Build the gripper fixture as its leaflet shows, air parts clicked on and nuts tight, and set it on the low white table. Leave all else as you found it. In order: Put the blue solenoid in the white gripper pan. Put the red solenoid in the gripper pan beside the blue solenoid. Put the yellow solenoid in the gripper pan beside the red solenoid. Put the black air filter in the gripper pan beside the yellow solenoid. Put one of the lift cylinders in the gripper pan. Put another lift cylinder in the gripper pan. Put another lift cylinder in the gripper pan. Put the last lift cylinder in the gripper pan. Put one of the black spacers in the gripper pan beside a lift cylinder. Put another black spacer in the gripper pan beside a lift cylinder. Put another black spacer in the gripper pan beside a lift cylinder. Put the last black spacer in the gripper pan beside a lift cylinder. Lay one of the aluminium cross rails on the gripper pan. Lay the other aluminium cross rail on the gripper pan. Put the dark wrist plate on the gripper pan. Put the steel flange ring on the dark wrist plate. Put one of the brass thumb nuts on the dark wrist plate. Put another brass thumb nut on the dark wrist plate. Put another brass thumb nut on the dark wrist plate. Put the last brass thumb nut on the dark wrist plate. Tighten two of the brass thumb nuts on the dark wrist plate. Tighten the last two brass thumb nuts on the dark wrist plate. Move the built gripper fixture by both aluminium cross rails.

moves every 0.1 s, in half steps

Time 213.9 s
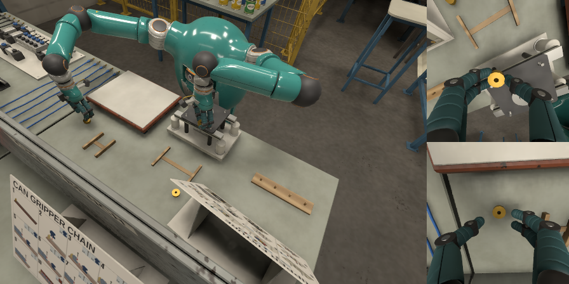C552 R373678417501600500585500448046t500468645i512531647m488531646e368613491 L501646388500600500453500588019t500518645i512482646m488481646e575598379

L554498507
R500502500 L534512504
L517514502
L504512500
hold
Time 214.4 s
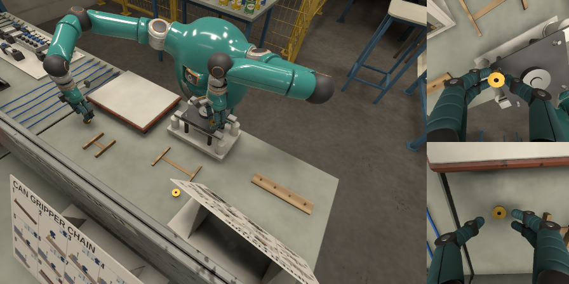C552 R373679416500600500585500448046t500468645i512531647m488531646e368614491 L510647389500600500453500588019t500518645i512482646m488481646e584598382

hold
L500500500
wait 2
L494502501
L488502502
L490504503499500503500
